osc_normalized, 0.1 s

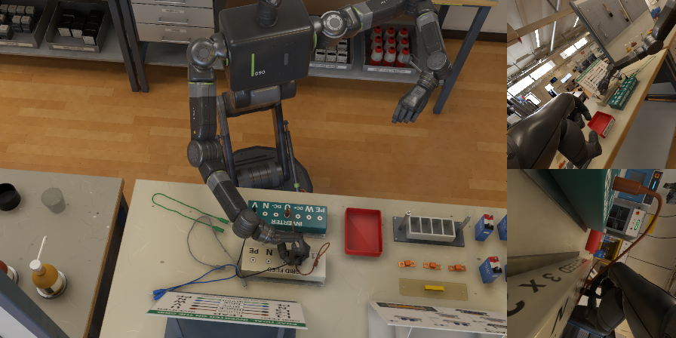R 685 -67 72, 88 25 -41, -27 96 0, 0, tips 16 36 105, 19 58 108, 7 45 62, -10 43 55, -22 42 51. L 356 351 252, 24 -35 -90, -52 74 -43, 10, tips 17 -29 106, 17 -65 108, 6 -43 74, -10 -40 66, -21 -39 60. Base. Camera 1291 -406 1716, -51 15 -85, 26 97 1

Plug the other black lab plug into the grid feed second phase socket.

[-0.002, 0.008, 0.018, 0.000, 0.000, 0.000, 1.00, 0.000, 0.000, 0.000, 0.000, 0.000, 0.000, 0.000, 0.000, 0.000, 0.000, 0.000, 0.000, 0.000, 0.000, 0.000, 0.002, -0.001, -0.001, 0.000, 0.000, 0.000, 0.77, 0.000, 0.000, 0.000, 0.000, 0.000, 0.000, 0.000, 0.000, 0.000, 0.000, 0.000, 0.000, 0.000, 0.000, 0.000, 0.000, 0.000, 0.000]
